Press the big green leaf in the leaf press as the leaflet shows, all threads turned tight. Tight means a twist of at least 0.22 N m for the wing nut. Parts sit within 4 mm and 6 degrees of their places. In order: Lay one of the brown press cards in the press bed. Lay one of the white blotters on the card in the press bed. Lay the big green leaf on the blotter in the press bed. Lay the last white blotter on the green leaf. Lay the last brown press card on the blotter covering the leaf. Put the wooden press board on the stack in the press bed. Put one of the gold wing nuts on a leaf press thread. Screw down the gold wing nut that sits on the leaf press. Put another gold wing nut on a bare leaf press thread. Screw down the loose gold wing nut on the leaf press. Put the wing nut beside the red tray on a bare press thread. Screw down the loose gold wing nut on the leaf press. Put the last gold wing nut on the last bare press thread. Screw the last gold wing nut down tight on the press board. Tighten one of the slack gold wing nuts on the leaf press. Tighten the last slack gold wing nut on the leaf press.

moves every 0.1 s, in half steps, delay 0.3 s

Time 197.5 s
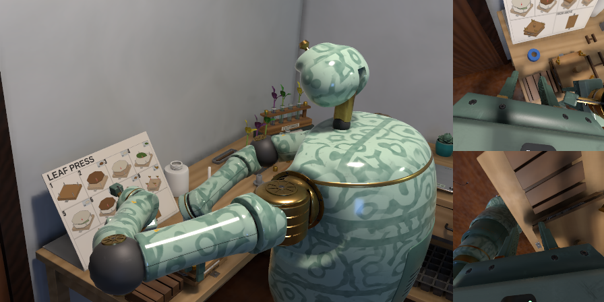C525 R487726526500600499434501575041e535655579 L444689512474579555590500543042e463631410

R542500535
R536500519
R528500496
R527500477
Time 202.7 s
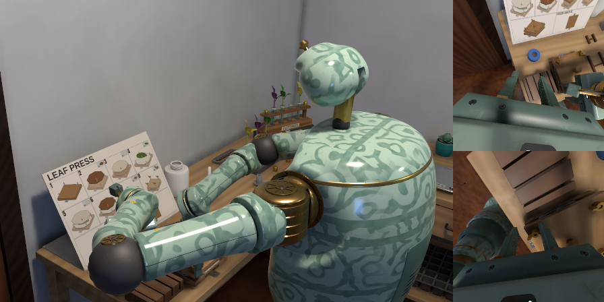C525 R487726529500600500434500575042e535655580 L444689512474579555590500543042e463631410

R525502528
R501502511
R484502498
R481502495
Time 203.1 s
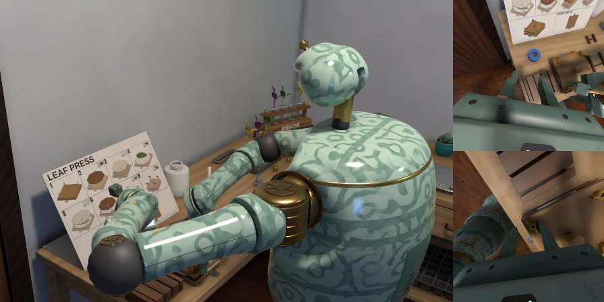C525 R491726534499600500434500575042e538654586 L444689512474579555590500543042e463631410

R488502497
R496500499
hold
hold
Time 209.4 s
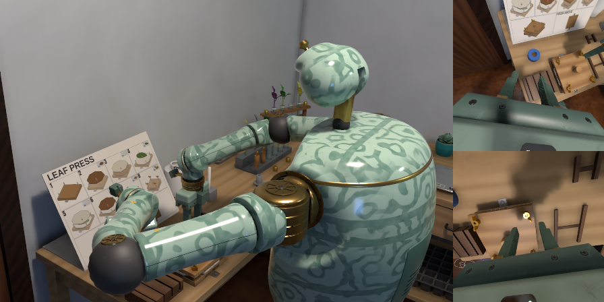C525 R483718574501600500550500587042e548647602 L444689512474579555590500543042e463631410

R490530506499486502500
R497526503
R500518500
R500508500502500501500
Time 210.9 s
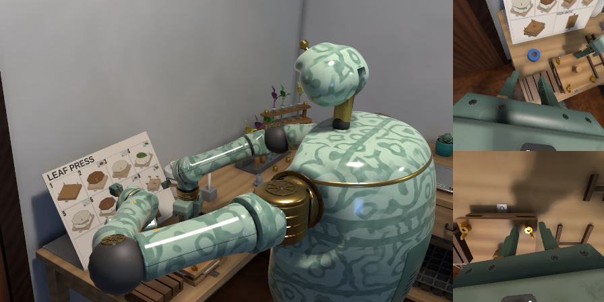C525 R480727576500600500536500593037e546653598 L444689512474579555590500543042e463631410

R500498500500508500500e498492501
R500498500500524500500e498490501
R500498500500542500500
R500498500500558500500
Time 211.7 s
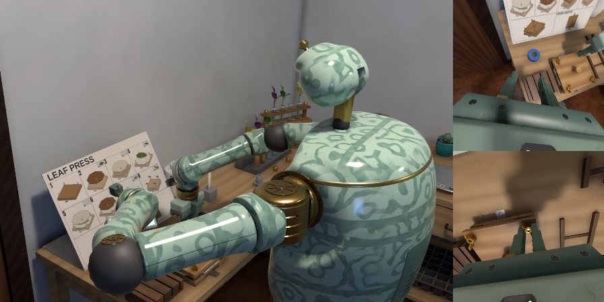C525 R480727576500600500564500577014e546651598 L444689512474579555590500543042e463631410

R502498499502568501500
R502498499500556500500e496488501
R502498499500538500500
R502498499500520500500
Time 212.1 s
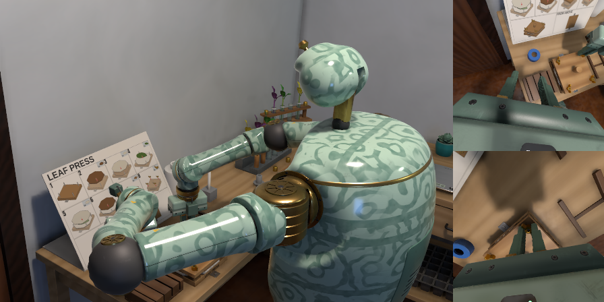C525 R480727576500600500594500533014e545650598 L444689512474579555590500543042e463631410

R502498499500510500500
hold
hold
R502498499500506500528 L501500502499492498500
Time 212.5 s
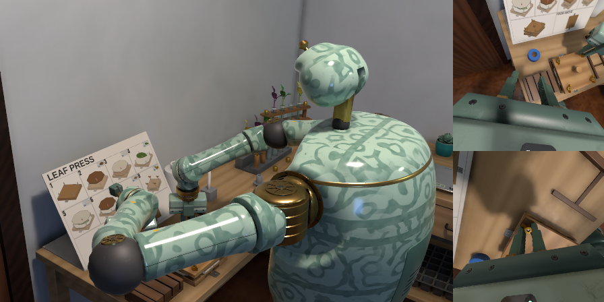C525 R480727576500600500599500513014e545649598 L444689512474579555590500543042e463631410

R502496499 L502504509499480496500
R502486499 L504508516498468493500
R501474502502500501500 L505510520496458493500
R506458508503494503500 L506512523494450490500
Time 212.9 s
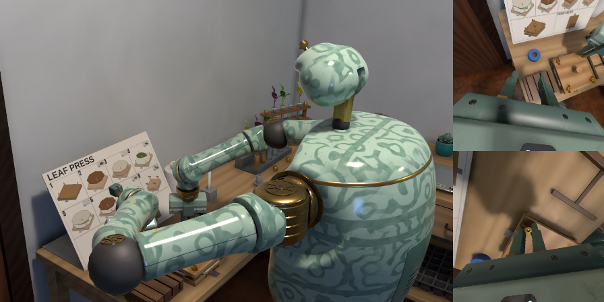C525 R480727576500600500599500512032e545649598 L444689512472580554588499547042e462631412

R513448512505488504500 L507514525493444488500
R522454519509480507500 L507514525493444488500
R526466524510472509500 L506512523494446490500
R531472530511468512500 L508512523494446490500
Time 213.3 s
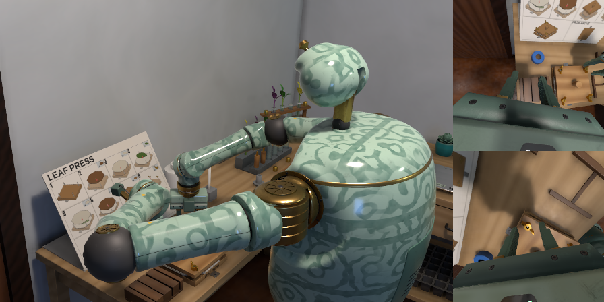C525 R481721577498600502599501514042e547644602 L445692517463583541568495573042e456632426

R532472532513466512500 L509514526495444488500
R531474532513468512500 L510514524493442488500
R531474530513468512500 L512514524493442488500e499484585
R530476527511468512500 L512512524495444488500e503484578
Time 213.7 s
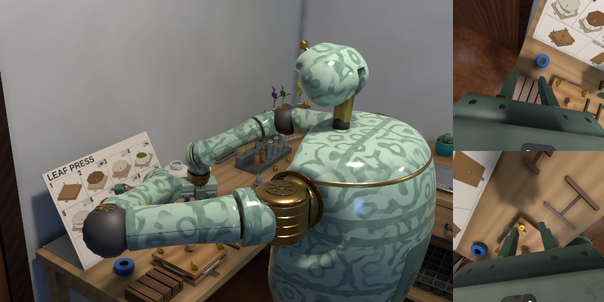C525 R486713583490599508594507534042e556640611 L447695522458588521534494594042e453632443

R532476528511468512500 L512512524495446488500e507488571
R532474528513468512500 L512514524497446489500
R531472530513468512500 L514514525499444489500
R532474528513468512500 L513516527503444490500
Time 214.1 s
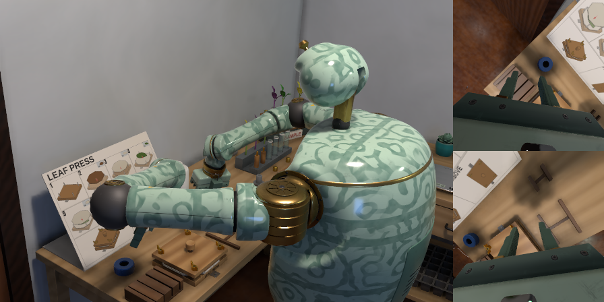C525 R493708589478597513582511557042e568638618 L449698527462593500492496600042e454629460

R530474527513468512500 L513516529507444491500
R530474527513468512500 L513518529510446494500
R530474525513470512500 L513518529512448495500
R532474526513468512500 L512520530512446495500
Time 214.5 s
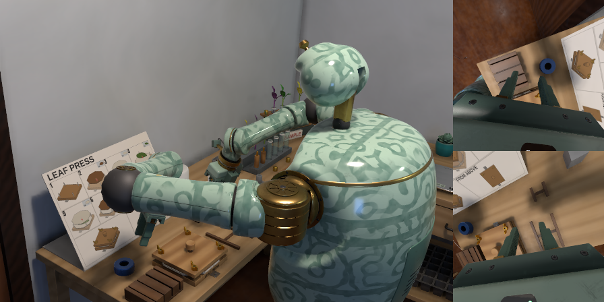C525 R499702595465592516565511575042e582637623 L451702533473595487452498588042e456630472

R534474528513466512500 L513520533512444495500
R534474528513466512500 L513520533512444495500
R530474525511468512500 L512518532512444495500
R530472525511470512500 L512518530512446495500
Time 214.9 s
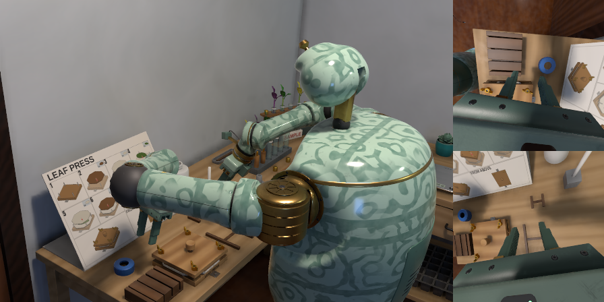C525 R506697601453587515544508590042e598636626 L454706540482597486421494561042e459632479

R529474523511470512500 L512520530512448495500
R522480517510478509500 L512518532514448496500
R514488510505486505500 L512518532514446496500
L510518530512448495500
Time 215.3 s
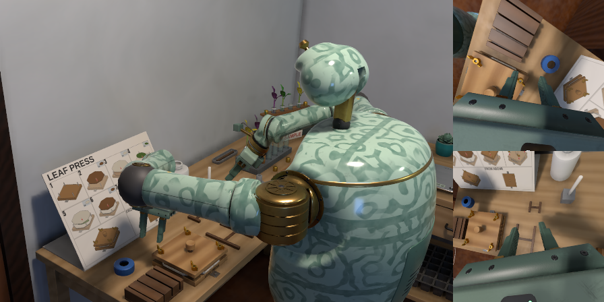C525 R512691607443581510521503598042e613633625 L456711547492599489403495524042e461635484

R501498502502498501500 L508516529509452496500
L508512523507462496500
L506508514507476498500
L502504507504488499500
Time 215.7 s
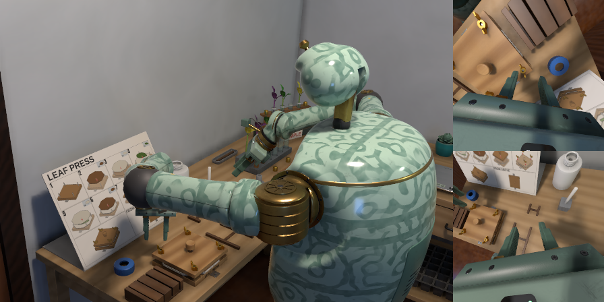C525 R515689609439579507512500599042e617633624 L459715553498600496401498485042e463638487

hold
hold
hold
hold
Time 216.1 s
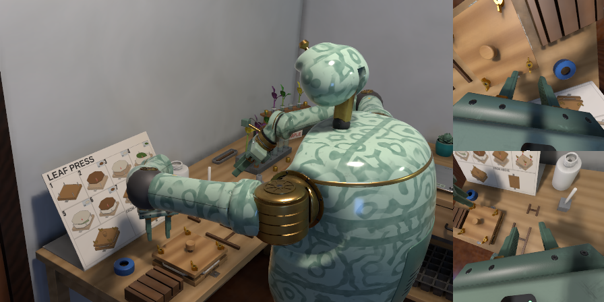C525 R515689609439579508511499599042e617633624 L459716556500600500405500469042e464639488

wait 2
L504506493500498500500
L508514486500494500500
L509524482500494500500
L509532482500494500500e496508491
L506532487
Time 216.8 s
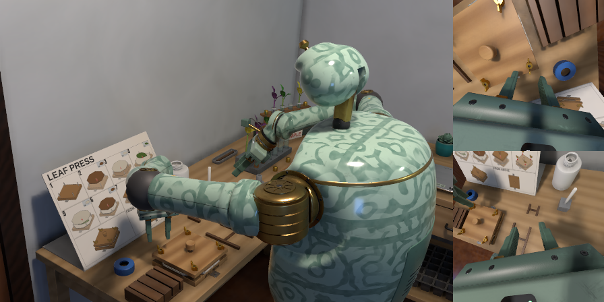C525 R515689609439579507512500599042e617633624 L460718555500600500406500466042e463640486

L502524494500498500500
L501514498
hold
L500500500
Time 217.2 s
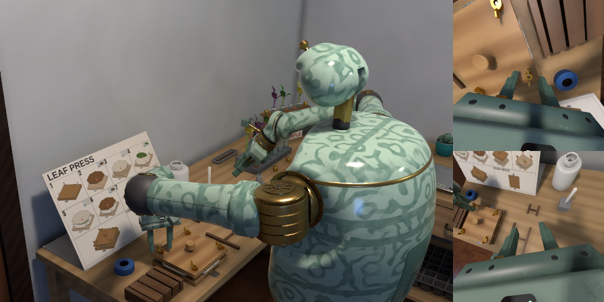C525 R515689609439579508512499599042e617633624 L461724553500600500407500464042e463642485

R501500498 L500500500500500500460
L502500501500500500460
L502498501500500500463
hold
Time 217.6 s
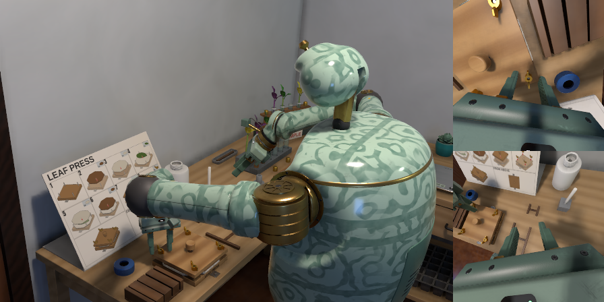C525 R515689609439579508512499599042e617633624 L461725553500600500407500464037e463643486

L502498501500502500500
L502498501500516500500
L502498501500532500500
L502498499502550499500
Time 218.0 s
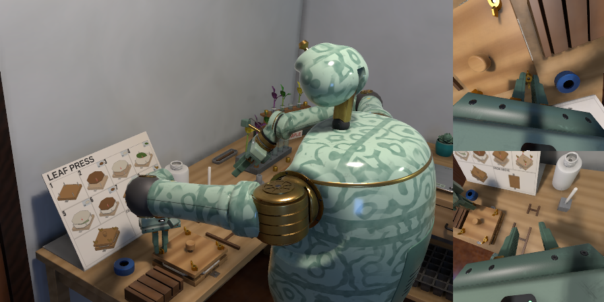C525 R515689609439579508512499599042e617633624 L461725553500600500406500465014e463643486

L502498499502566499500
L502498499500574500500
L501498498500578500500
L501498498500578500500
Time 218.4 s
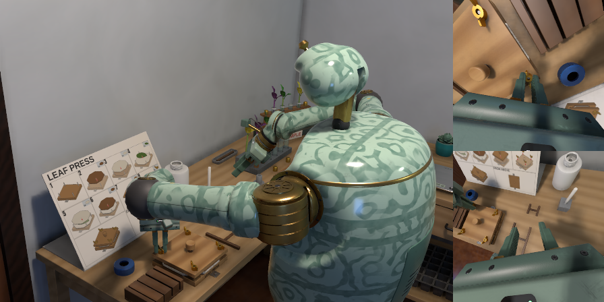C525 R515689609439579507512500599042e617633624 L461725553500600500400500497014e463644485

L500498500501574498500e501504498
L502498501501562498500
L500498500502548501500
L500498500502530501500
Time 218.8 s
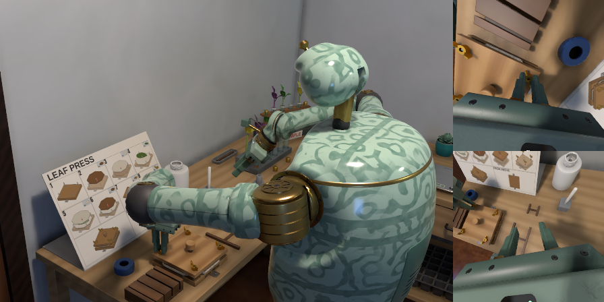C525 R515689609439579508512500599042e617633624 L461725553500600499412501548014e464646484

hold
hold
L500498500500504500528
hold
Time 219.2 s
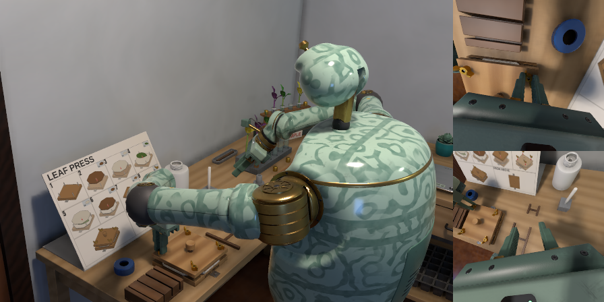C525 R515689609439579508512499599042e617633624 L461725553500600499424500565014e464647484

hold
L502500499
L502498499
L501484498
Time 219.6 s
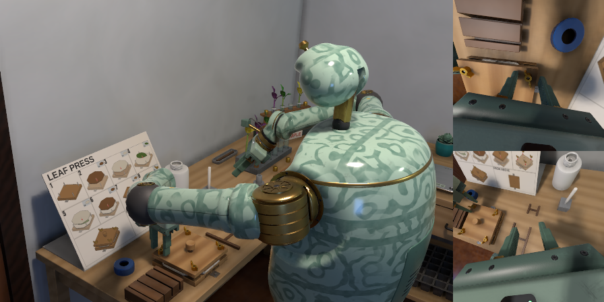C525 R515689609439579508512499599042e617633624 L461725553500600499425500566042e464647485

L499468498502502501500
L496456493501508502500
L494454486500516506500
L491460479502526509500
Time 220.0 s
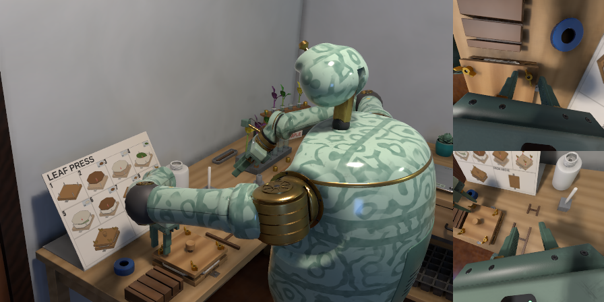C525 R515689609439579507512500599042e617633624 L461722553499600500426500567042e463645483

L489474472501532513500
L488480470502536513500
L488482470502536513500
L487482471502536515500
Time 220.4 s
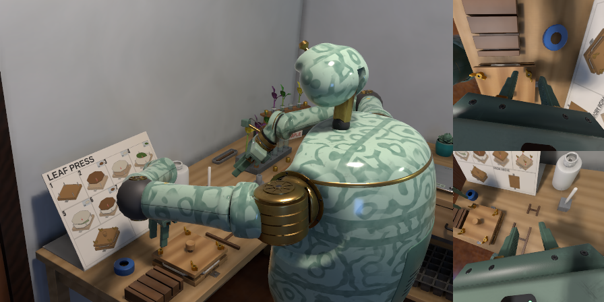C525 R515689609439579507512500599042e617633624 L459714548493600501439494579042e459640478

L487482471502536515500
L488482470502536515500
L488482470502536513500
L488482470502536513500e491486458
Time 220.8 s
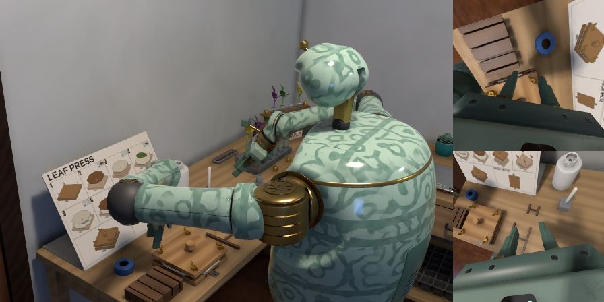C525 R515689609439579507512500599042e617633624 L457710542483598506463487592042e456637469

L487482471502536515500
L489482472502536515500
L489482472502536515500
L489480472502536513500
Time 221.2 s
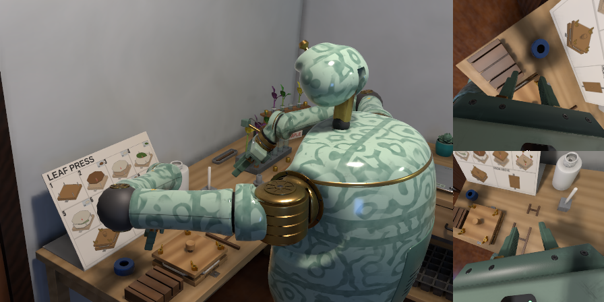C525 R515689609439579507512500599042e617633624 L454706536475596514491483598042e454635460

L489480472502536513500
L489482472502536515500
L489482472502536515500
L491482473502536513500
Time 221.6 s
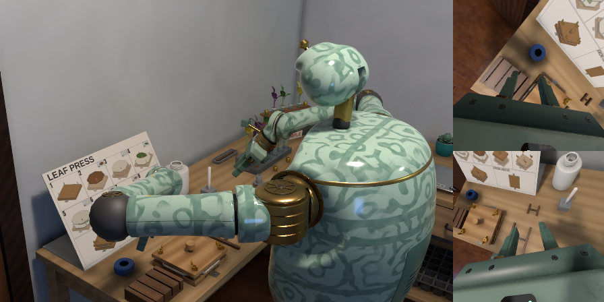C525 R515689609439579507511500599042e617633624 L451702530469592523519482597042e453634448

L491480473502536513500
L491480473502536515500
L491480473502536515500
L491482473502536513500
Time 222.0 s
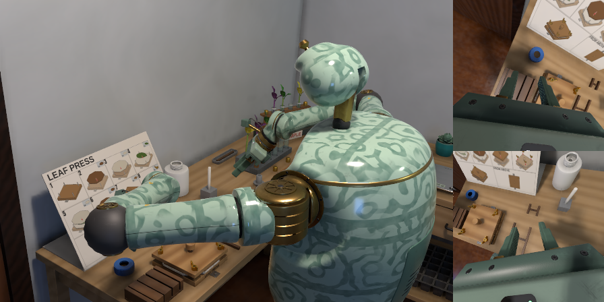C525 R515689609439579507512500599042e617633624 L449698524467588533546485587042e454633436

L491482473502536513500
L491482473504536516500
L491480473504536516500
L491480473502536513500
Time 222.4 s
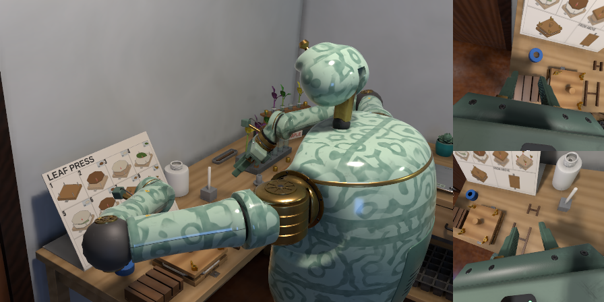C525 R515689609439579507512500599042e617633624 L447694518468584543569490572042e457632424

L493482475502534513500
L495486480501526511500
L498490487502516507500
L498496493501508502500
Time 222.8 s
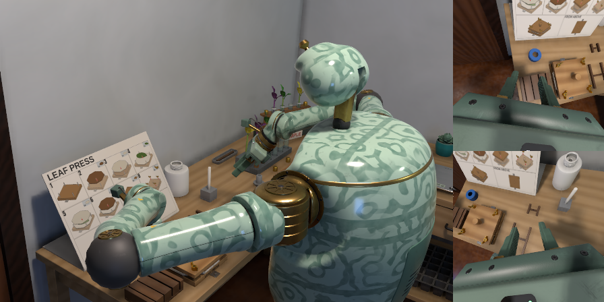C525 R515689609439579507512500599042e617633624 L445690512471580553586497551042e462631412

hold
L500500500
hold
hold
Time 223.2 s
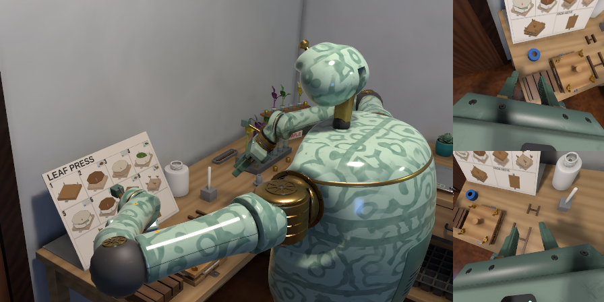C525 R515689609439579508512499599042e617633624 L445689511473579555590500544042e464631409

hold
hold
hold
hold
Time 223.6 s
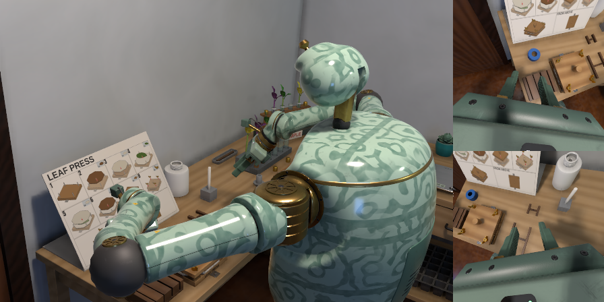C525 R515689609439579508512499599042e617633624 L445689511473579555590500544042e464631409

hold
hold
hold
hold
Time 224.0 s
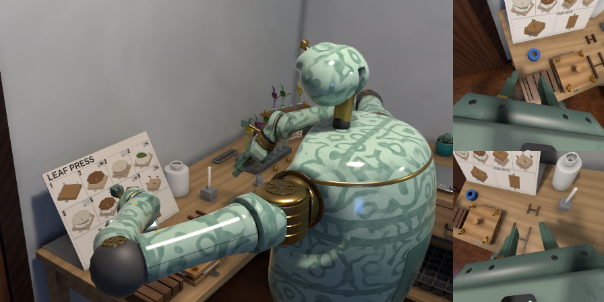C525 R515689609439579508512499599042e617633624 L445689511473579555590500544042e464631409

done
